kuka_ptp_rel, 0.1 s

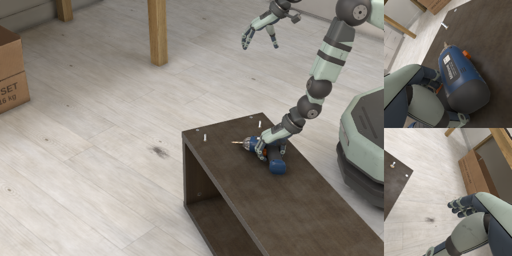R joints 136 -4 41 94 40 -6 7, 561 -12 536, 0 0 -100, 100 0 0, 81, tips 13 -10 103, 18 89 104, 3 90 105, -11 90 102. L joints 113 6 -14 97 -18 21 -11, 550 284 325, 0 0 -100, -100 4 0, 39, tips 12 -11 104, 18 -64 105, 3 -61 105, -10 -58 102. Torso joints 253. Camera 785 1824 1456, 0 -83 -56, -100 1 -1

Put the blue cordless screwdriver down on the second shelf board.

L: GRIP(24.3)
